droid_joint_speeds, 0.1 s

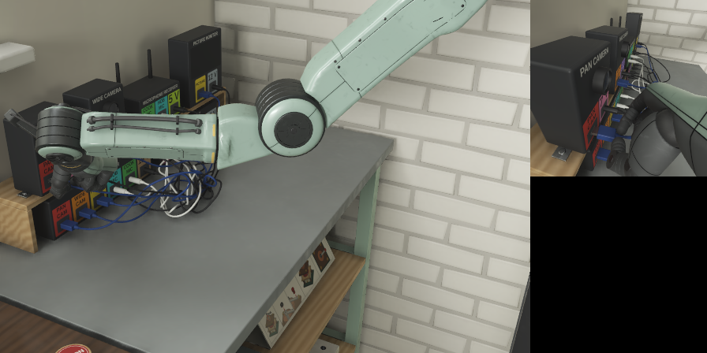R joints -32 40 53 -46 -93 132, 739 207 120, 49 -2 -87, -4 -100 0, 0, tips 23 45 129, 24 71 132, 8 52 81, -13 49 72. Torso joints 723. Base. Camera -47 1004 707, 39 -80 -46, -90 -44 2

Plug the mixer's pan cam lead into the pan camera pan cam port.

[-0.01, 0.13, -0.22, -0.01, -0.07, 0.06, 1.00, 0.000, 0.000, 0.000, 0.000, 0.000, 0.000, 0.000, 0.000, 0.000, 0.000, 0.005, -0.018, 0.000, 0.000, 0.000, 0.00]
